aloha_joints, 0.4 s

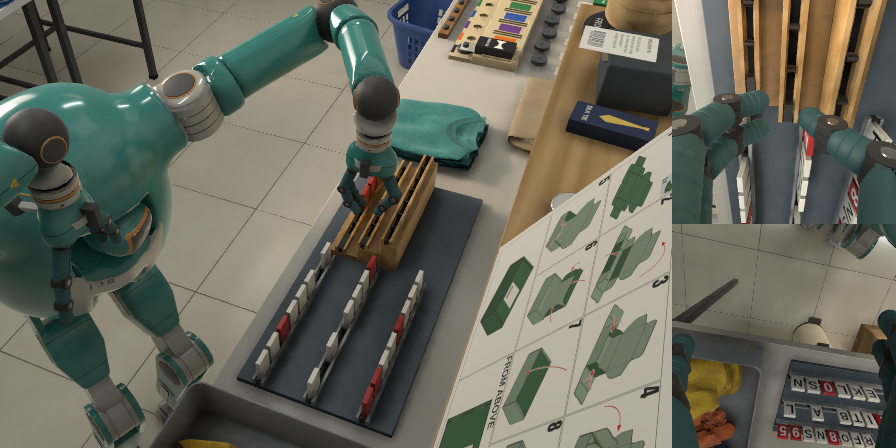R joints 137 67 -60 125 131 -100 -29, 304 -109 250, -1 0 -100, -59 81 1, 126, tips 0 -75 146, 12 74 147, -12 74 147. L joints 117 106 -80 118 -71 92 60, 408 370 124, -2 0 -100, 93 37 -2, 20, tips 0 19 145, 12 -18 146, -12 -18 146. Torso joints 390. Camera 992 -318 963, -50 51 -70, 72 70 0
[2.043, 1.846, -1.403, 2.064, -1.240, 1.599, 1.054, 0.16, 0.000, 0.019, 0.145, 0.012, -0.018, 0.146, -0.012, -0.018, 0.146, 2.392, 1.170, -1.056, 2.186, 2.290, -1.748, -0.512, 1.00, 0.000, -0.075, 0.146, 0.012, 0.074, 0.147, -0.012, 0.074, 0.147, 0.390]

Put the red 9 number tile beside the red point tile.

[2.149, 1.526, -1.485, 1.870, -1.257, 1.578, 1.182, 0.16, 0.000, 0.019, 0.145, 0.012, -0.018, 0.146, -0.012, -0.018, 0.146, 2.394, 1.170, -1.055, 2.185, 2.291, -1.749, -0.513, 1.00, 0.000, -0.075, 0.146, 0.012, 0.074, 0.147, -0.012, 0.074, 0.147, 0.389]
